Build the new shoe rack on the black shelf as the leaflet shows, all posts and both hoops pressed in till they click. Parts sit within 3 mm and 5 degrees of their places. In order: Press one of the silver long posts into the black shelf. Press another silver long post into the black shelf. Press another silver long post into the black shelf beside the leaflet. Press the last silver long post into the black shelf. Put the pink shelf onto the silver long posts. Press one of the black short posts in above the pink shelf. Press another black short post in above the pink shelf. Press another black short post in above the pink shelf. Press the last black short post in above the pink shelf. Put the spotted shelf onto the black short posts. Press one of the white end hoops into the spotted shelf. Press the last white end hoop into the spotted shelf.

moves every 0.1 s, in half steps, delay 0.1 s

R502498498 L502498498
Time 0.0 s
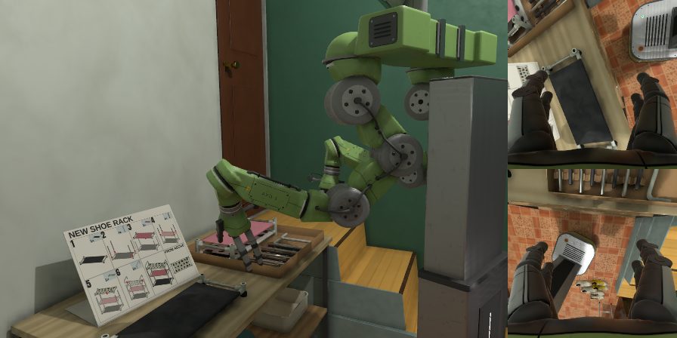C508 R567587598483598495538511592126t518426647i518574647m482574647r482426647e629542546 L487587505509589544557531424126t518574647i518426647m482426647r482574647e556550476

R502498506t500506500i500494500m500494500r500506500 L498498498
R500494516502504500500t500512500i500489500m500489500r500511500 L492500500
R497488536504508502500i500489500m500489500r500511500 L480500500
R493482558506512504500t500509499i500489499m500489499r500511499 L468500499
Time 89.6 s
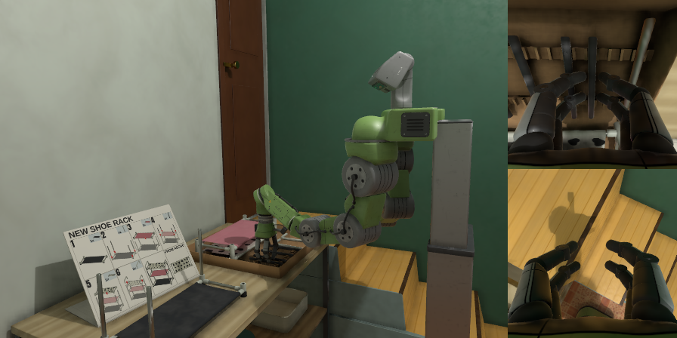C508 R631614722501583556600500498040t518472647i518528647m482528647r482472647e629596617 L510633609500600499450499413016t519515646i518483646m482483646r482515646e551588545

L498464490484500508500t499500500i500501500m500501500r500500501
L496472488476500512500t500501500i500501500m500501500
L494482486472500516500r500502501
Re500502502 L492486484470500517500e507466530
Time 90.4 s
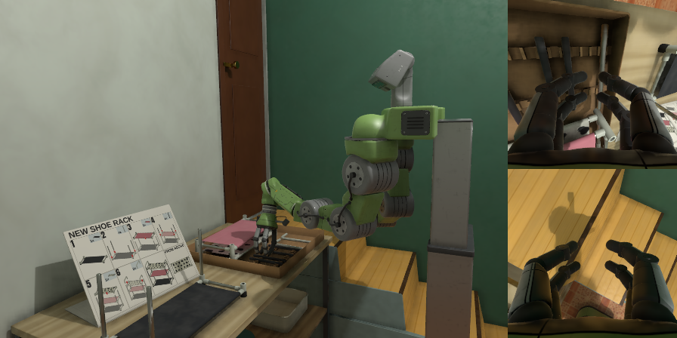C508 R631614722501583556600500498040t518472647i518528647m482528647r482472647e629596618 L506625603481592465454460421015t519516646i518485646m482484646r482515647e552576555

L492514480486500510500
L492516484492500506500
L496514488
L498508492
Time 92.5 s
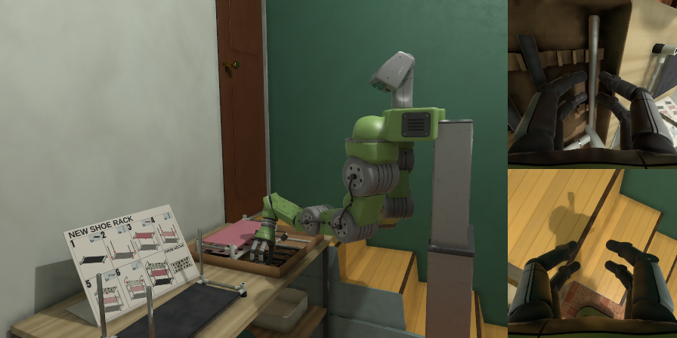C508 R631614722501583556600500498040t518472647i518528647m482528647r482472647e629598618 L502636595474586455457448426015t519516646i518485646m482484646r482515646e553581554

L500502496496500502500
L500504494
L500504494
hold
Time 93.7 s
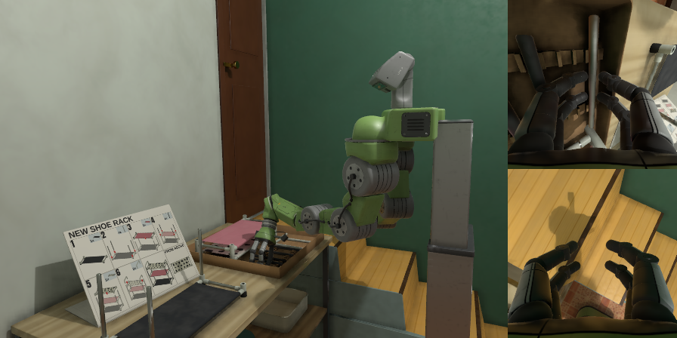C508 R632614722501583556600500498040t518472647i518528647m482528647r482472647e629598618 L502636595472584453458446427014t519516646i518485647m482485647r482515647e553581555

Lt500496500i500505500m500504500r500496500
Lt500499499i500502499m500502499r500498499
Lt500496498i500507497m500507497r500493497
Lt500493497i500512495m500512495r500488495
Lt500491496i500513494m500513494r500486494
Lt500492497
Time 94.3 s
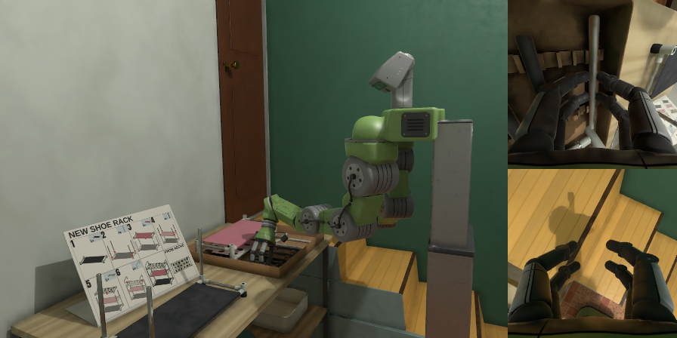C508 R631614722501583556600500498040t518472647i518528647m482528647r482472647e629598618 L502637595473584453458446427007t519512646i518489646m482489646r482512646e553581555

hold
Lm500512495r500487495
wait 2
L500496496
L502488498
L502472502
L504460504502496498500
L504456500506490494500
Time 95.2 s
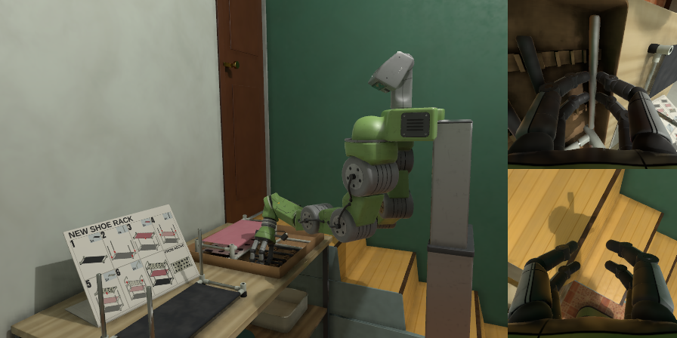C508 R631614722501583556600500498040t518472647i518528647m482528647r482472647e629598618 L502635595473584453458446427007t519512646i518489646m482489646r482512646e553580555

L500458494510486490500
L496462488516480486500
L494468482518476482500
L494470478518474480500
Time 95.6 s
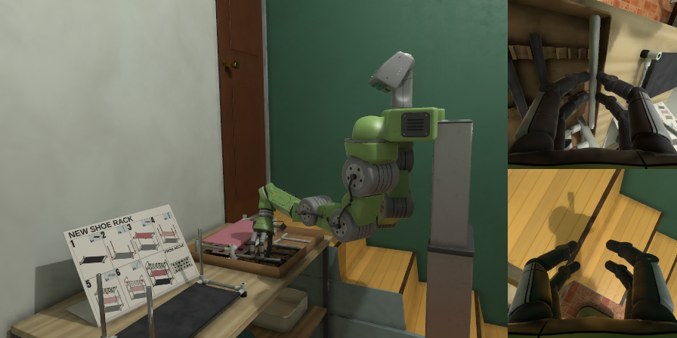C508 R631614722501583556600500498040t518472647i518528647m482528647r482472647e629598618 L502626595483589457462454420007t519512646i518489646m482489646r482512646e550572554

L492470478520472480500
Re500502502 L492472480520472480500e472472474
Re500504502 L492472478520474480500e474480472
L492474476520474480500
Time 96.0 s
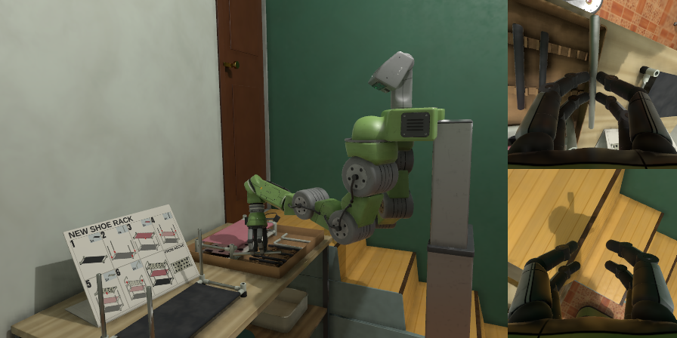C508 R631614722501583556600500498040t518472647i518528647m482528647r482472647e629598618 L501620591503595469474471408007t519512646i518489646m482489646r482512646e545565548

L492474476520474480500e479484468
Re500502502 L492474476518474480500e479488470
Re500504502 L492474474518472482500e481490468
Re500504502 L492476474520472480500e483490464
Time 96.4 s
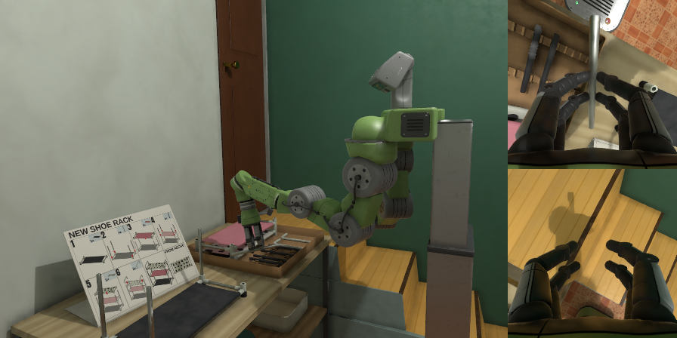C508 R631614722501583556600500498040t518472647i518528647m482528647r482472647e629599619 L500615587520597485489488401007t519512646i518489646m482489646r482512646e541562541

Re500504502 L492476474520474480500e485492464
L492476474520474480500e485494466
Re500500500 L492478474520474480500e489498464
L492478472518474480500e491502464
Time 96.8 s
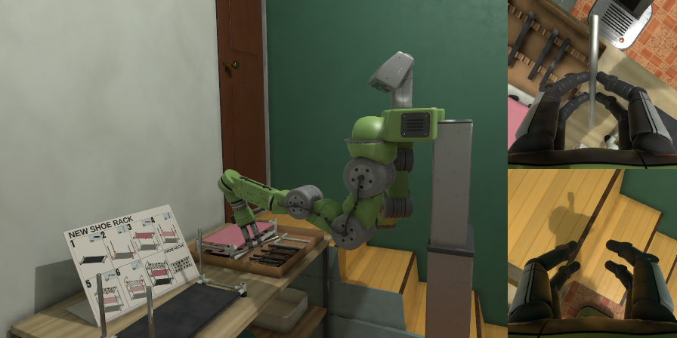C508 R631614722501583556600500498040t518472647i518528647m482528647r482472647e629599619 L499610583534594505508502400007t519512646i518489646m482489646r482512646e538560533

L492478472518474482500e493504464
L492480472520474482500e495506462
L494480472520474480500e497510462
L495480470520474480500e499512464
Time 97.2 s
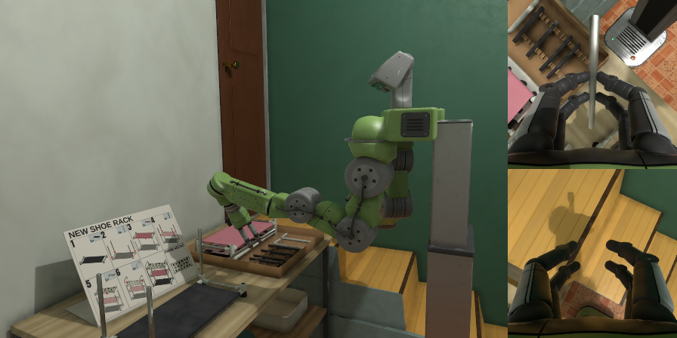C508 R631614722501583556600500498040t518472647i518528647m482528647r482472647e629599619 L497606578543586525528514405007t519512646i518489646m482489646r482512646e537561525

L493482470520474480500e501514464
L493482470520474480500e503518464
Re500502504 L493484470520474480500e505522466
Re500498502 L495484470520474480500e509524466
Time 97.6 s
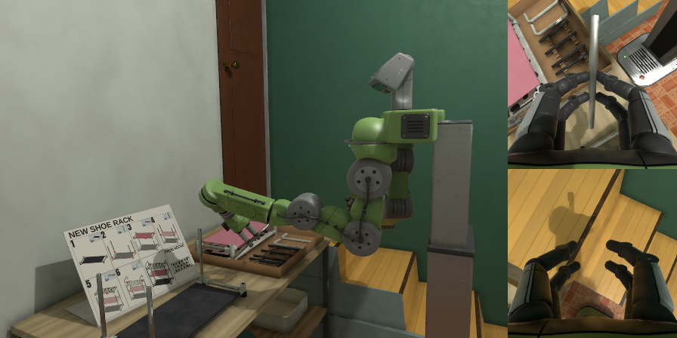C508 R631614722501583556600500498040t518472647i518528647m482528647r482472647e629600620 L496601573548575546548522415007t519512646i518489646m482489646r482512646e537564517

Re498482492 L495484470520474480500e511528468
L495488468520474480500e513530468
Re500494498 L495488468520474482500e515534470
L495492468520474482500
